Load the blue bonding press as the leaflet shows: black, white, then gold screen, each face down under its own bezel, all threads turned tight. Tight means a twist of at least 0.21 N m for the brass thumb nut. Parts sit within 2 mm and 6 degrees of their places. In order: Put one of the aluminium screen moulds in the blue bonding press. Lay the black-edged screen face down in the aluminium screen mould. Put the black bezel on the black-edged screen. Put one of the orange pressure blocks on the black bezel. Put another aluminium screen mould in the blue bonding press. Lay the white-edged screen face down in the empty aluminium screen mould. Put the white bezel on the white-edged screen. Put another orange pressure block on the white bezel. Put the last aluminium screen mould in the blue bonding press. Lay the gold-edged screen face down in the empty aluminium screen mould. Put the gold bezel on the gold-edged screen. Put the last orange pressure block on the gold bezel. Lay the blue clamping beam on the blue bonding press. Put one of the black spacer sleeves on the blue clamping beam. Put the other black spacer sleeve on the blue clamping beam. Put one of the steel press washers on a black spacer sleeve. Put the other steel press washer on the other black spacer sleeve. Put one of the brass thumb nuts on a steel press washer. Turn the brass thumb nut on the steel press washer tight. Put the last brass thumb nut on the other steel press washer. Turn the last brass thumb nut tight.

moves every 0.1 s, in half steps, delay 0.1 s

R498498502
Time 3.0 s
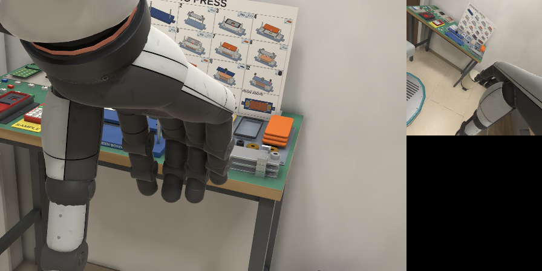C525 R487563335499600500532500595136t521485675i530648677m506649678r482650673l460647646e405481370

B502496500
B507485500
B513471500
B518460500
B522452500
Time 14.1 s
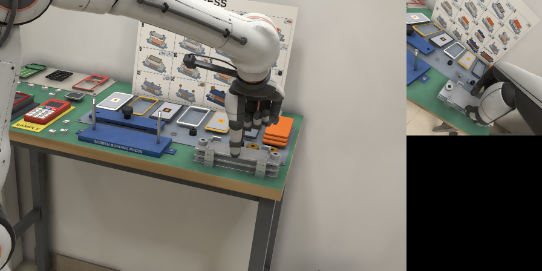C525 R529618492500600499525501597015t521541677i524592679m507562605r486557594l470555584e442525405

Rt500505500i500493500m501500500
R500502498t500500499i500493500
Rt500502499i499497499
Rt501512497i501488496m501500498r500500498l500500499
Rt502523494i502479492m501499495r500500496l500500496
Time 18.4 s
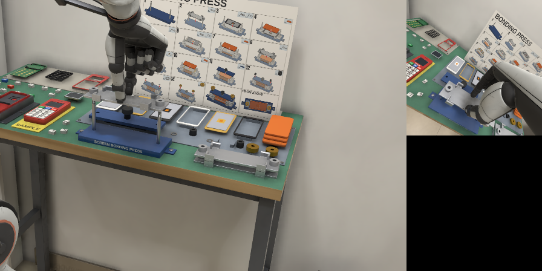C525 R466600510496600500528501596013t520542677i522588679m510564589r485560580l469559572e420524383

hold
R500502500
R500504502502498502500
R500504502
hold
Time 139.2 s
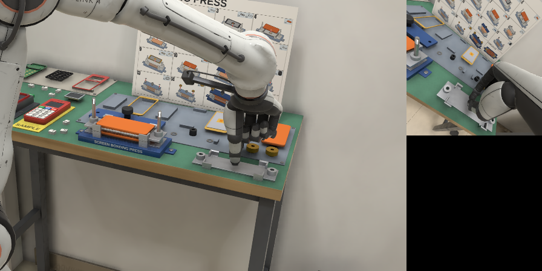C525 R529626491500600499525501597000t522558673i525574674m509562598r486557588l470557579e444526406

Rt499493504i498507504m499500508r500500507l500498506
Rt499495504l500498507
Rt499498503i499504503
Rt500502501i500500501
Rt500504500i500498501
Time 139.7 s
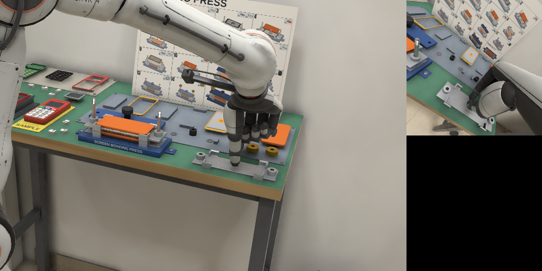C525 R529625491500600499525501597000t522556676i523577678m508561605r486557594l470555584e444526406

Ri500497501
Rt500510497i501492497m500500499r500500498l500500499
Rt502521492i503482492m501500496r500500496l501500496
Rt503530488i505473487m501500495r500500496l501501496
Ri505474489m500500495r500500496l501501496
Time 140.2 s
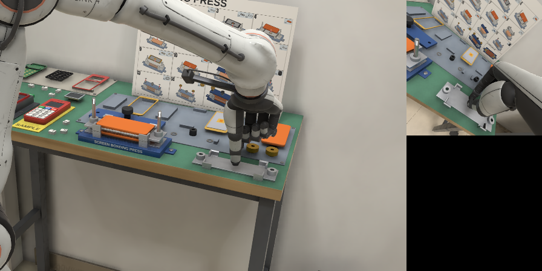C525 R529626492500600499525501597000t521559676i523574678m509562603r486557591l470555582e444526406

Rt503527490r500500497
Rt502515494i502486494m500500499r500500499l501500500
Rt501493499i500507499m500500503r500500503l500500502
Rt501484500i498521500m500499505l500499505
Rt500477501i498521501r499500503l500500503
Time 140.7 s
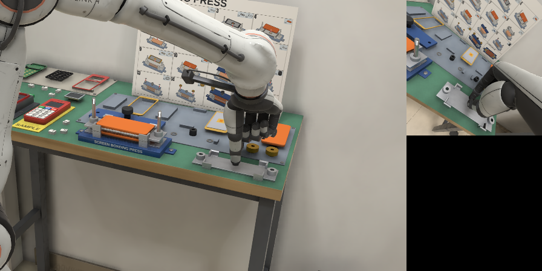C525 R529626492500600499525501597000t521557675i524576677m509562601r486557590l470556581e444526406

Rt500477502i498521502m500500503r499500503l500500503
Rt499481501i499507500m500501502
Rt499485501
Ri500499500
hold
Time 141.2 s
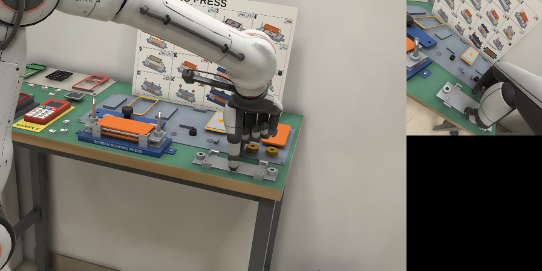C525 R529626492500600499525501597026t521533676i522598678m509562606r486557594l470556585e444526406

Rt501501500
R500488498t501503501
R498476498t501505501
R498464500t500505500
R498462500
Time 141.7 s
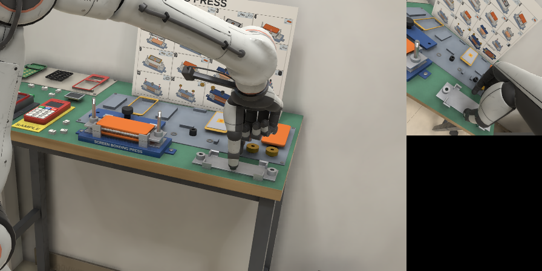C525 R529624491500600499525501597027t521532677i522598678m509562606r486557594l470556585e443526405

R500474500
R500488500
hold
hold
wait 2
R498498492500502500500t500501500i500499500
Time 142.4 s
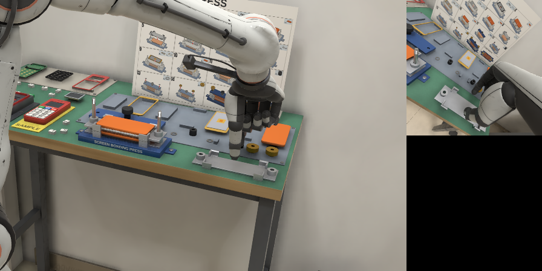C525 R529619492500600499525501597024t521535677i522598678m509562606r486557594l470556585e442525405

R495500488500504500500t500507498i500492498m500500498r500500499l501500499
R493506486500506500500t500502500i500497500m499500500r500501500l501500500
R495514486500506500500t500504499i500496499l500500499
R497512490500504500500t501511498i501489498m500500497r500501497l500500497
R498506496t500501500i500499500m500500501r500500501l500499500
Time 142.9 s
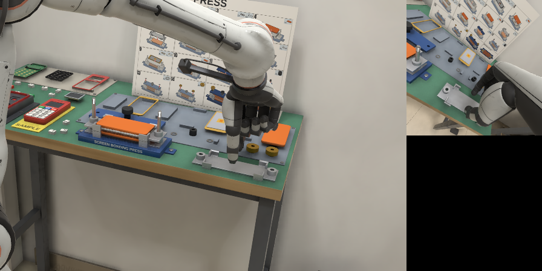C525 R528621489500600499529501596016t521540676i522593677m508561605r486557593l470556584e440525403

Rt500506499i500494499m500500498r500500498l501500499
Rt499493502i498506502m500500503r500500502l501500502
Ri499504501r500500501
Ri499505501
R500500500i500502500
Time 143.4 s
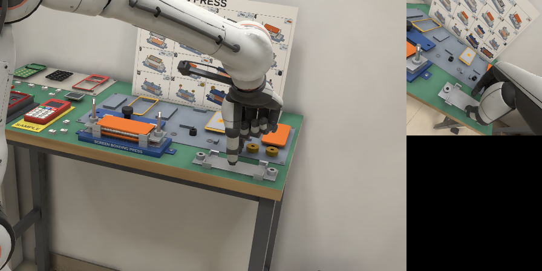C525 R528621489500600499529501596015t521541676i522592678m509561605r486557593l470555584e440525403

R500508500
R500516500m499500500
R500520500
R500518498
R498512498
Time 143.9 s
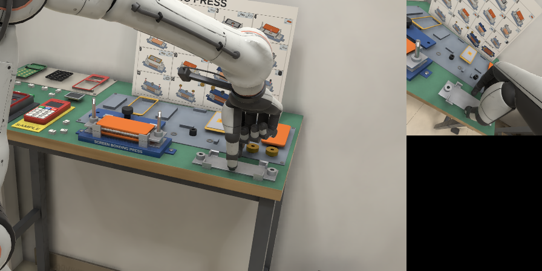C525 R528624489500600499530501596018t521539677i522594678m508561606r486557594l470555585e441525404

R498508500i501500500
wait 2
Ri499500500
Rt501501500
Rt501504500i499498500
Rt501506500i500496500
Rt500506500i500495500
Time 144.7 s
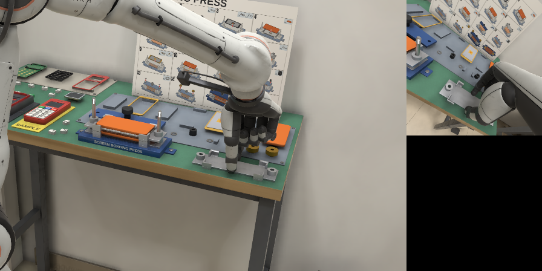C525 R528626489500600499529501596017t521539677i522593678m508561606r486557594l470555585e441525404

Rt500506500i500494500
Rt500506500i500494500m501501500
Rt500501499i500494499
Rt500507498i500494498
Rt502517495i502484495m500500496r500500497l500500497
Rt503528491i504475491r500500496l501500496
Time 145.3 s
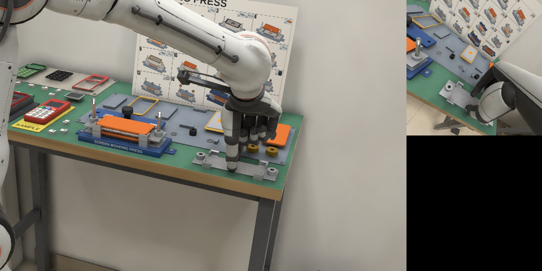C525 R528626489500600499529501596012t521542677i522589679m509562606r486557594l470555585e441525404

Rt503531490i504471490m500500495r500500496
Rm500500495r500500496l501501496
Rr500500496
Ri505471489m500500496r500501496l501501497
Rm500500496r500501496l500501497
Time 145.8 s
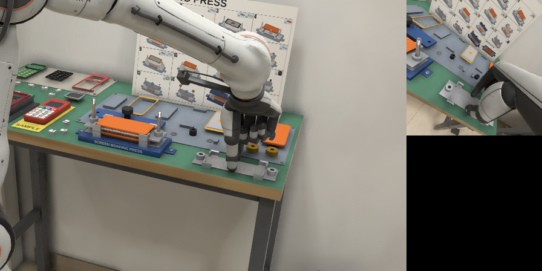C525 R528626489500600499529501596012t520543677i522589679m509563598r486557587l470556579e441525404

hold
Rm500500496r500501496l500501497
hold
Rm500500496r499501497l500501497
Rm500501496r499502498l500501498
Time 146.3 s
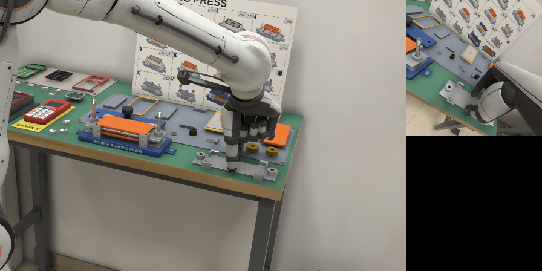C525 R528626489500600499529501596012t520543677i522589679m509563593r486558582l470558575e441525404

hold
hold
R500502496r500502499
R500498496
R500490496
R500478498
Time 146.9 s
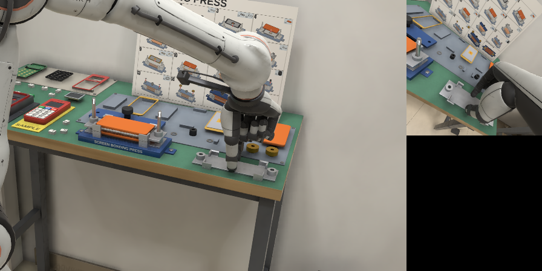C525 R528626489500600499529501596012t521543677i522589679m509564589r486561580l469559572e441525404

R498460500
R492444502
R482432505
R470424508
R451424515500498502500
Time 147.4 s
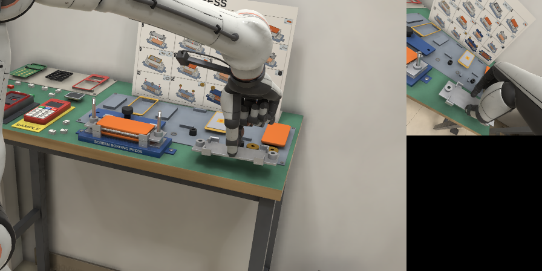C525 R527617489500600499530501596012t521543677i522589679m509564589r486561580l469559572e437524402

R433430521
R419444524
R411458527500500502500
R407470529500500504500
R407480529500498504500
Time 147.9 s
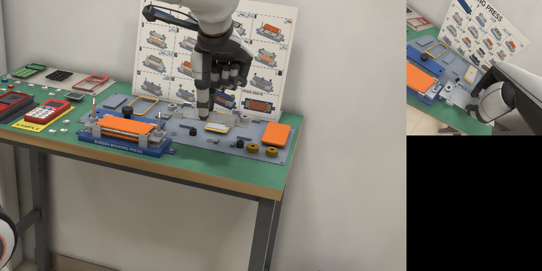C525 R508598496500600499529501596012t521543677i522589679m509564589r486561580l469559572e426523395

R405488531
R403490531
R405494531502500504500
R409498529
R419502524
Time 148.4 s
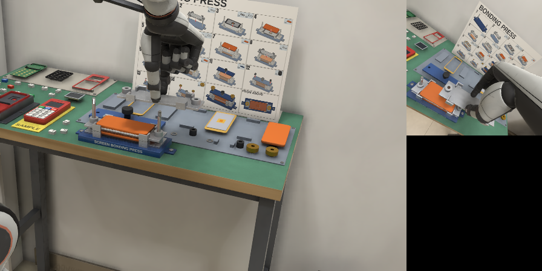C525 R482595504498600499529501596012t521543677i522589679m509564589r486561580l469559572e420523386

R429506522500498504500
R451514515
R472522509
R488518503
R498508500
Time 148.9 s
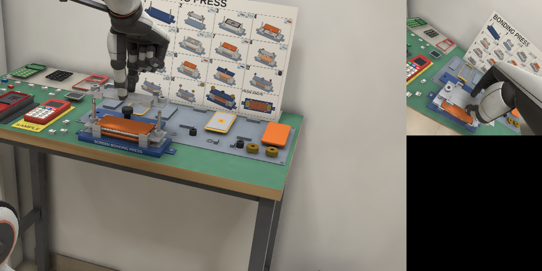C525 R466598510497600499528502596012t521543677i522589679m509564589r486561580l469559572e420524383

hold
hold
hold
hold
R502500500
hold
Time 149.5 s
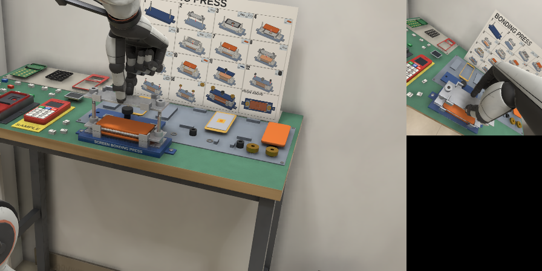C525 R466600510496600500528501596012t521543677i522589679m509564589r486561580l469559572e420524383

hold
hold
R500502498502500500500
R500506500502500502500
R500506500
R500504500
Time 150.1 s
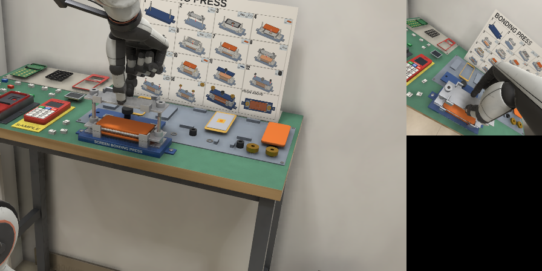C525 R466601510496600500528501596012t521543677i522589679m509564589r486561580l469559572e420524383

R500504498
R500504498
R500506498
R500506500
hold
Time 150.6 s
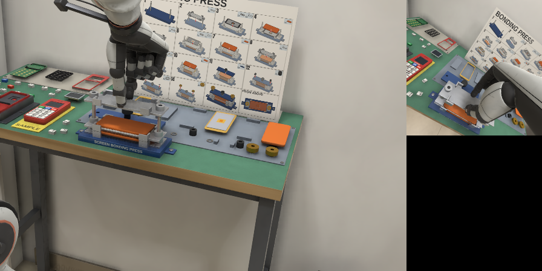C525 R466603510495600500528501596012t521543677i522589679m509564589r486561580l469559572e420524384

hold
R502498498
hold
R500500498
R500504498
R500508500
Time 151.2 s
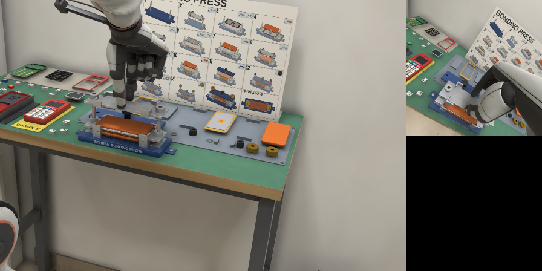C525 R466603510495600501528501596012t521543677i522589679m509564589r486561580l469559572e420524384

R500508500
R500508498
R500506498
R502504500
R502502500
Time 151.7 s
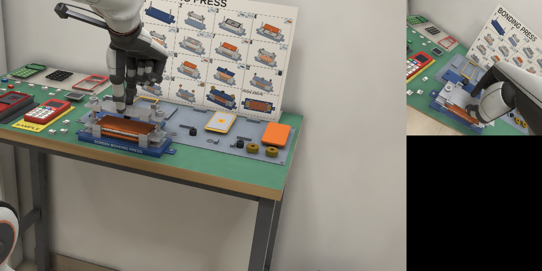C525 R466606510495600500528501596012t521543677i522589679m509564589r486561580l469559572e420524384

hold
hold
R500504498
R500510498
R500520498
R500532498
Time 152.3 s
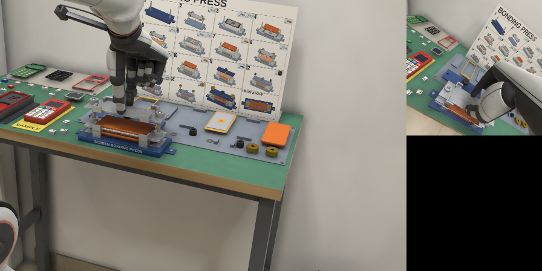C525 R466606510496600501528500596012t521543677i522588679m509564589r486561580l469559572e420524384

R500540498
R500550498
R500554498
R500558498
hold
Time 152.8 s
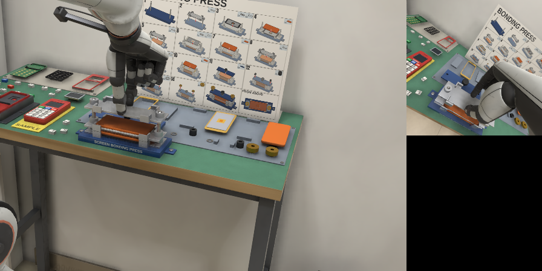C525 R466607510496600502528499596013t521541678i522587678m509564589r486561580l469559572e420523385

hold
R500530496
R500504496
R500498496
hold
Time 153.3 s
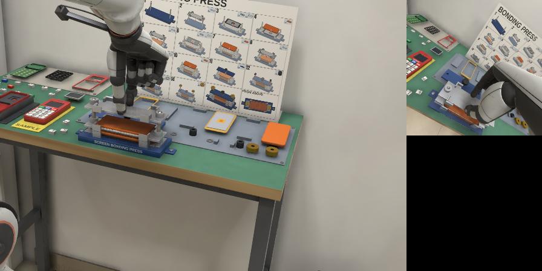C525 R466607510495600500528501596013t521542678i522588678m509564589r486561580l469559572e421524385

R500498498
hold
R500502500
R500504500
hold
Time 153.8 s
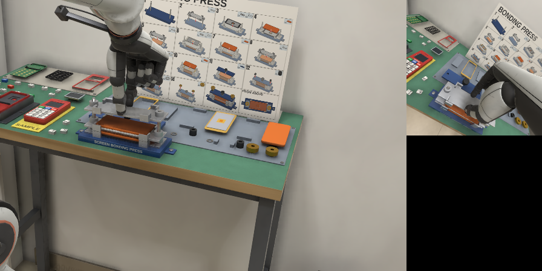C525 R466607510495600501528501596013t521542678i522588678m509564589r486561580l469559572e420524385

R500500498
hold
hold
R502500498500500502500
R504502498502500504500
R504502498504500506500
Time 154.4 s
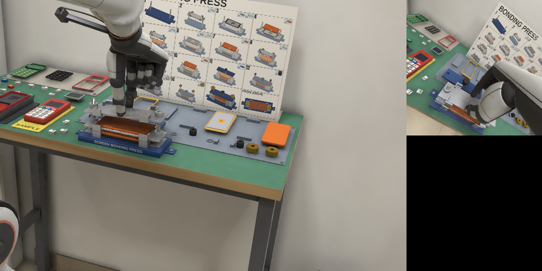C525 R466608510495600501528501596013t521542678i522588678m509564589r486561580l469559572e420524385

R504502498502500506500
R504504498502500506500
R502506500502500504500
R502506498
R500506498
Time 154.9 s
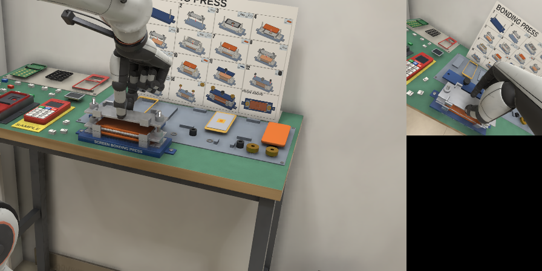C525 R466609510490599503528500596013t521542678i522588678m509564589r486561580l469559572e420524386

R500504500
hold
hold
hold
R502502498500500502500
R502508498
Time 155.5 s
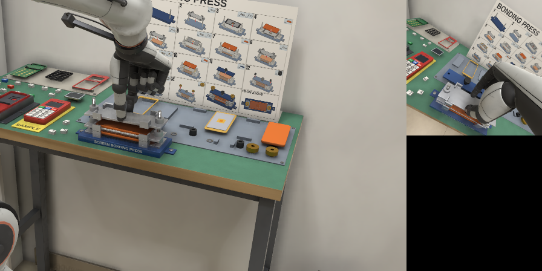C525 R466610510490599503528500596013t521542678i522588678m509564589r486561580l469559572e421524386

R502514498
R500514500500500502500
R500512500
R502508498
hold
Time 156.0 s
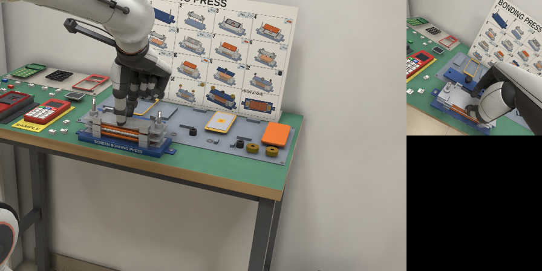C525 R466614510488599503528500596013t521542678i522588678m509564589r486561580l469559572e421523387

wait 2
R500500500t503529491i504476491m500500501r500499501l500500501
Rt502515495i502489496m499501505r499500504l501498505
Rt501500498i500504499m499498512r500495508l501497510
Rt500494499i499509500m500499509r500498507l500499507
Rt500493500i499510500l500499503
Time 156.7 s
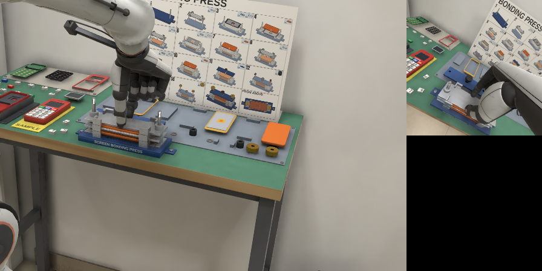C525 R466614510488599503528500596013t521542677i522589678m509564592r485561583l469558575e421523387

Ri499506500m500500503r500500503l501500502
Rt500498500m499500503r500500503l501500502
Ri500499500m499500503r500500503l501500502
R500494498m500500503r500500503l500500502
R500486498500500496500m500500503
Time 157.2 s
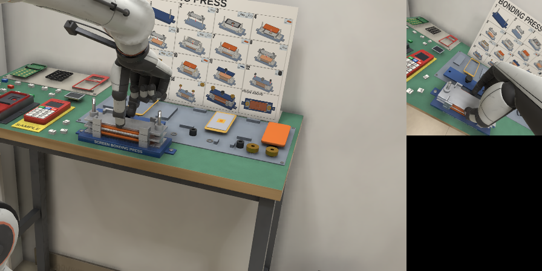C525 R466614510488599503528500596023t521536676i521598678m509562602r486558590l469556583e421523387

R498480500497500488500i500499500r500499502l501499501
R494476500493500480500m500500502
R494480500493500482500
R498488500496500490500
hold
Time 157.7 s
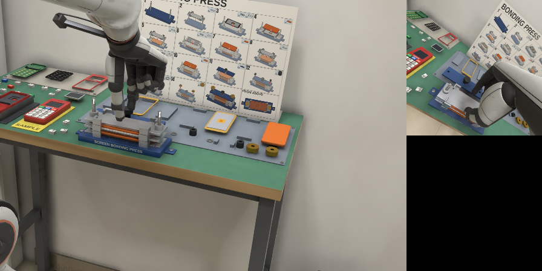C525 R466610510499600500528501596023t521536676i522598678m509562605r486557593l470555584e421524384

R500500500500500500500
R500500498
hold
Rt500498501i499502501
Rt500488503i499515503
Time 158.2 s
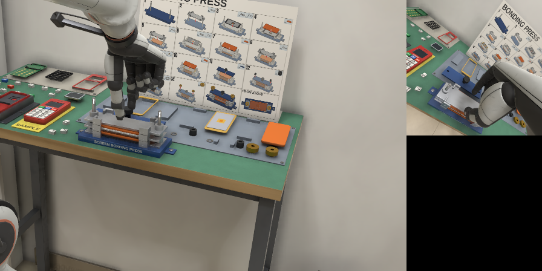C525 R466609510500600499528501596023t521536676i522598678m509562605r486557594l470555585e421524384

Rt500471503i499532502
Rt501463500i500537499
Rt501464496i501533495
Rt500476496
hold
